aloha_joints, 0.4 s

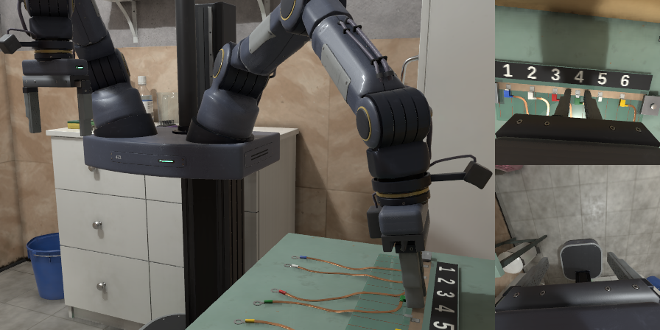R joints -34 42 -2 91 -18 59 43, 446 13 201, 0 0 -100, 0 -100 0, 110. L joints 39 59 -7 50 -20 53 58, 495 639 21, 0 18 -98, 100 0 0, 24. Torso joints 532. Camera 1097 670 295, -90 -39 -19, -40 92 -1
[0.687, 1.024, -0.124, 0.866, -0.354, 0.919, 1.009, 0.22, -0.589, 0.725, -0.039, 1.592, -0.315, 1.037, 0.748, 1.00, 0.532]

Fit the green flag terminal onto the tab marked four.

[0.650, 0.913, -0.131, 0.915, -0.349, 0.987, 1.005, 0.22, -0.590, 0.723, -0.038, 1.594, -0.315, 1.037, 0.749, 1.00, 0.532]
